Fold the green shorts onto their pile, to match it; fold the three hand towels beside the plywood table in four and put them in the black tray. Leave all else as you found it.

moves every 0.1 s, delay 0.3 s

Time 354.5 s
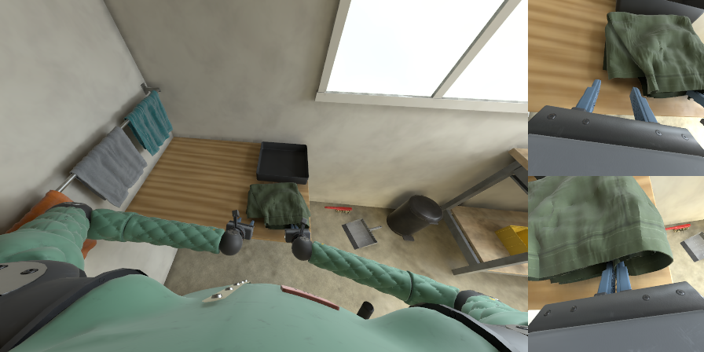C552 R540725340498571571600500502004e652657249 L481707339516571569597500478053e352632303 E506552

R500500499500500500490
hold
hold
hold
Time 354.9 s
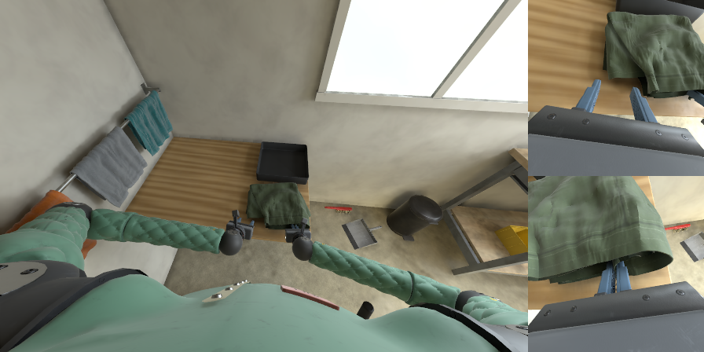C552 R541725340498571571600500502004e652657249 L481707339516571569597500478053e352632303 E506552

hold
R502496496
R504494492
R507493488
R509492486
R512492486
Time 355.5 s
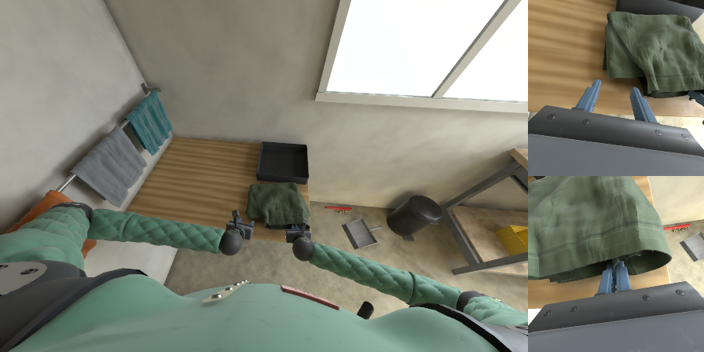C552 R541724339499571571600500502004e653656248 L481707339516571569597500478053e352632303 E506552

R513492486
R514493487e513488495
R515495488e513487496 L500499499
R513496491
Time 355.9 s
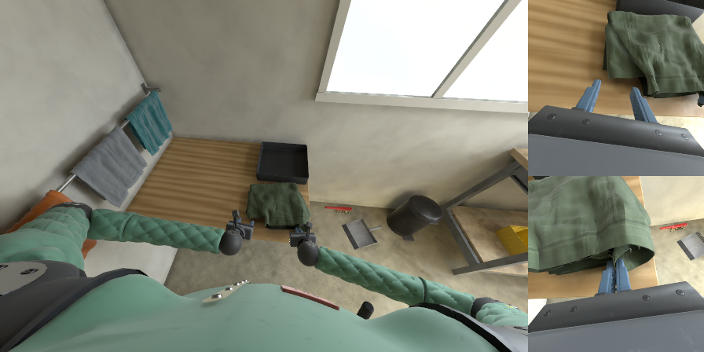C552 R546721333498571571600501502004e658652244 L481707339516570569597500478053e352632303 E506552

R511497492
R507498495
hold
hold
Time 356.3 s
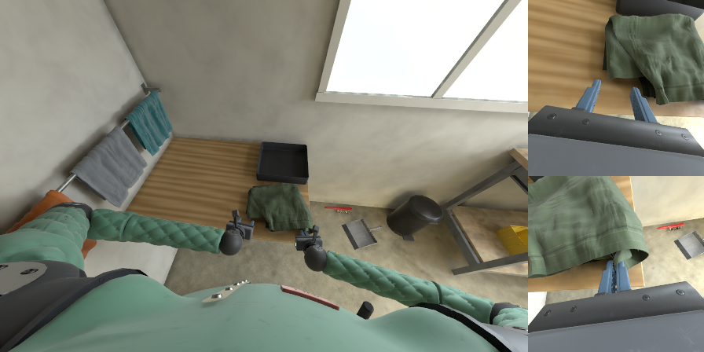C552 R551720329498571571600501502004e663647241 L481707339516571569597500478053e352632303 E506552

hold
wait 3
L509499496500500500503
L519499494
L526500492e523516510
